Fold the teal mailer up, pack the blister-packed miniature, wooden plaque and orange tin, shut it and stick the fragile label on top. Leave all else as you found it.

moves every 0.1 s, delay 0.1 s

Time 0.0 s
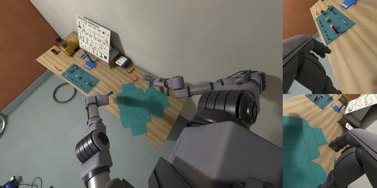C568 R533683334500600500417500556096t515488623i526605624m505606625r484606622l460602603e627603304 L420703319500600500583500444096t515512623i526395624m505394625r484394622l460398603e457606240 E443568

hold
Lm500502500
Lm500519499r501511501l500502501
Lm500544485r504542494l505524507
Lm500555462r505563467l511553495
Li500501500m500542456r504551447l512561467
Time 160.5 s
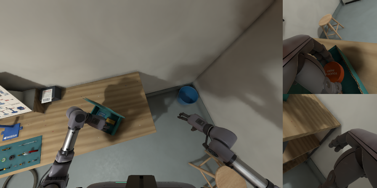C568 R577676266493599508436489576096t515487623i526605624m505606625r489540567l473538559e633600178 L433693261500600500408500540043t515484624i523426626m505426625r488458556l472460551e411645194 E500569

L500535500
L500530500
L501521502
L501513503
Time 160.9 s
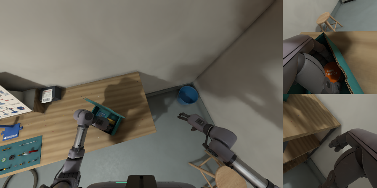C568 R577676266493599508436489576096t515487623i526605624m505606625r489540567l473538559e633600178 L434708261500600500408500540043t515484624i523426626m505426625r488458556l472460551e418649196 E500569

L501506502
hold
L500500500
hold
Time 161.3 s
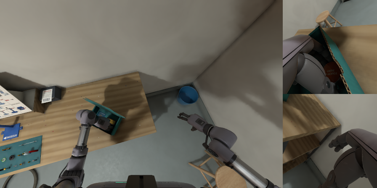C568 R577676266493599508436489576096t515487623i526605624m505606625r489540567l473538559e633600178 L434710262500600500408500540043t515484624i523426626m505426625r488458556l472460551e420649196 E500569

Lt501485498i499509498r500499500
hold
Lt500492499i500504499m500504499
Lt500499500i500499500m500499500r500501500
Lt501500500
Lt500501500i500499500m500499500
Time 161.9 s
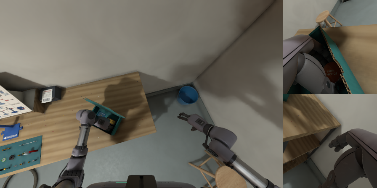C568 R577676266493599508436489576096t515487623i526605624m505606625r489540567l473538559e633600178 L434710262500600500408500540046t515486624i523425625m505425625r488457556l472460551e420649196 E500569

Li500499500m500499500
Lt500501500i500499500m500499500
Lt500504500i500495500m500495500
Lt500507500i501491500m500492500r500501505l500501504
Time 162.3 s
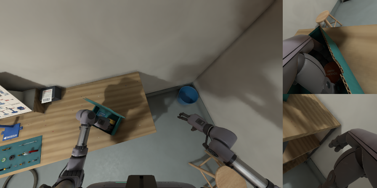C568 R577676266493599508436489576096t515487623i526605624m505606625r489540567l473538559e633600178 L434710262500600500408500540048t515487624i523424625m505424625r488458556l472460551e420649196 E500569

Lt500505500l501503505
Lt500501500r500500506l501502506
Li500499500r500501505l500501505
Lr500501505
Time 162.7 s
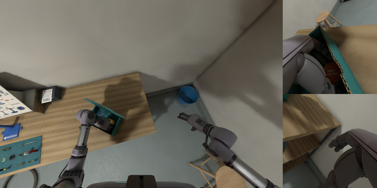C568 R577676266493599508436489576096t515487623i526605624m505606625r489540567l473538559e633600178 L434710262500600500408500540061t515491624i524416625m505416625r488459562l473462556e420649196 E500569

Ll500500502
Ll500500501
hold
hold
L500490500
